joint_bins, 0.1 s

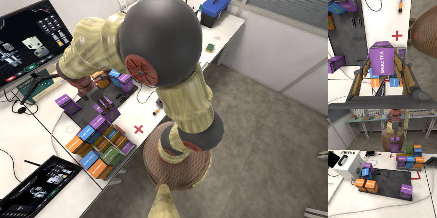R joints -4 -13 31 109 -1 52 -80, 452 27 338, 2 -1 -100, -99 11 -2, 63. Torso joints 234. Base. Camera 8 139 955, 23 -38 -89, -85 -53 0

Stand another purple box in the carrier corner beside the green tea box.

118 118 128 138 129 127 136 115 128 128 128 128
